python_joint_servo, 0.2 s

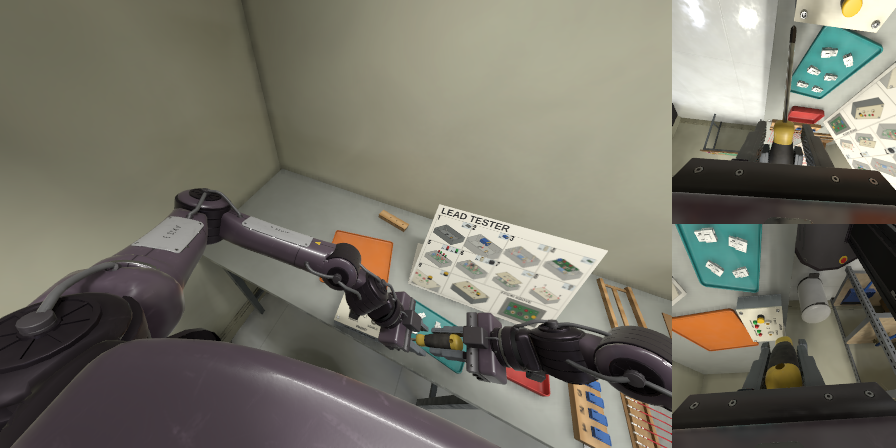R joints 94 82 -125 131 -38 10 43, 313 -148 202, 0 65 -76, -100 1 0, 33. L joints 64 32 -99 117 -31 -17 63, 313 -118 179, 0 -71 -70, 100 0 0, 44. Torso joints 829. Base. Head 20 50. Camera 127 24 755, 60 22 -77, 34 -94 0
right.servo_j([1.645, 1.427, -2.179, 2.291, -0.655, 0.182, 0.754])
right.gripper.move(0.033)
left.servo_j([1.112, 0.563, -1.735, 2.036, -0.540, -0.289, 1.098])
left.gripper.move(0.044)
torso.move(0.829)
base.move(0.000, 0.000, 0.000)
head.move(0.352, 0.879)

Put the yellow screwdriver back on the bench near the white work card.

right.servo_j([1.644, 1.427, -2.179, 2.291, -0.654, 0.182, 0.753])
right.gripper.move(0.000)
left.servo_j([1.122, 0.553, -1.754, 2.028, -0.524, -0.288, 1.102])
